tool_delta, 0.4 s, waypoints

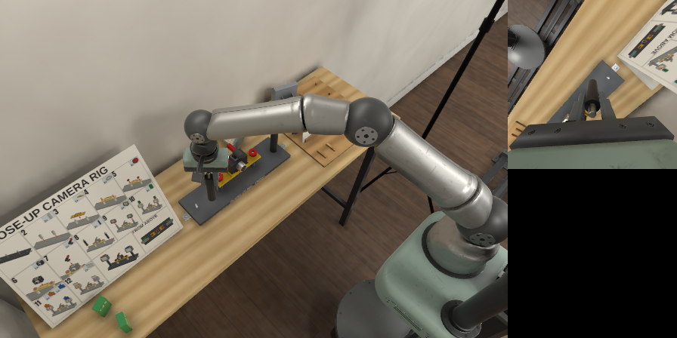R -115 892 593, 0 100 0, -100 0 2, 24. Base. Camera 1060, 1 82 58, 100 -1 0

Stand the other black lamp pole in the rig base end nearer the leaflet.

R497551538500500472489 B500500500
